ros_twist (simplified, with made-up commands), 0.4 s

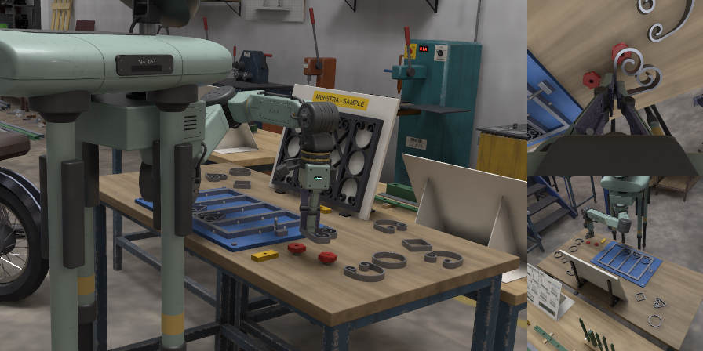R 459 -206 928, 0 2 -100, -68 -74 -1, 3. Base. Camera -737 -1017 1359, 76 61 -22, 63 -78 4

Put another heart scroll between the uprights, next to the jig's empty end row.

twist: {linear: {x: 0.165, y: 0.202, z: 0.001}, angular: {x: 0.04, y: -0.03, z: 0.80}}
gripper: {position: 0.000}
cmd_vel: {linear: {x: 0.000, y: 0.000}, angular: {z: 0.000}}
